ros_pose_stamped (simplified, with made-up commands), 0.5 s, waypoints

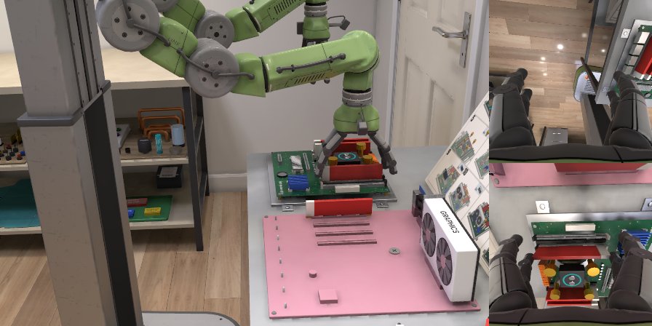R 504 -30 57, 0 1 -100, -100 -8 0, 126, tips 18 -80 143, 18 80 143, -18 73 146, -18 -72 147. L 435 356 169, 0 0 -100, 13 -99 0, 126, tips 18 74 147, 18 -74 147, -18 -74 147, -18 74 147. Base. Camera 368 -1186 588, -8 91 -41, 100 7 -4
right_pose: {position: {x: 0.5038, y: -0.0305, z: 0.0572}, orientation: {x: -0.734, y: 0.679, z: 0.003, w: 0.003}}
right_gripper: {position: 0.1261}
right_thumb: {thumb_x: 0.0184, thumb_y: -0.0799, thumb_z: 0.1431}
right_index: {index_x: 0.0184, index_y: 0.0796, index_z: 0.1433}
right_middle: {middle_x: -0.0184, middle_y: 0.0731, middle_z: 0.1465}
right_ring: {ring_x: -0.0184, ring_y: -0.0717, ring_z: 0.1472}
left_pose: {position: {x: 0.4347, y: 0.3562, z: 0.1687}, orientation: {x: 0.998, y: 0.066, z: -0.002, w: 0.001}}
left_gripper: {position: 0.1261}
left_thumb: {thumb_x: 0.0184, thumb_y: 0.0740, thumb_z: 0.1466}
left_index: {index_x: 0.0184, index_y: -0.0741, index_z: 0.1465}
left_middle: {middle_x: -0.0184, middle_y: -0.0741, middle_z: 0.1465}
left_ring: {ring_x: -0.0184, ring_y: 0.0741, ring_z: 0.1465}
base: {forward: 0.0000, left: 0.0000, turn_left: 0.000}

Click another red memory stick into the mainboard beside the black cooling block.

right_pose: {position: {x: 0.5035, y: -0.0311, z: 0.0535}, orientation: {x: -0.734, y: 0.679, z: 0.003, w: 0.001}}
right_thumb: {thumb_x: 0.0184, thumb_y: -0.0801, thumb_z: 0.1438}
right_index: {index_x: 0.0184, index_y: 0.0799, index_z: 0.1434}
right_middle: {middle_x: -0.0184, middle_y: 0.0721, middle_z: 0.1463}
right_ring: {ring_x: -0.0184, ring_y: -0.0762, ring_z: 0.1450}
left_pose: {position: {x: 0.4350, y: 0.3564, z: 0.1684}, orientation: {x: 0.998, y: 0.058, z: -0.001, w: 0.000}}
base: {forward: 0.0002, left: 0.0005, turn_left: 0.000}
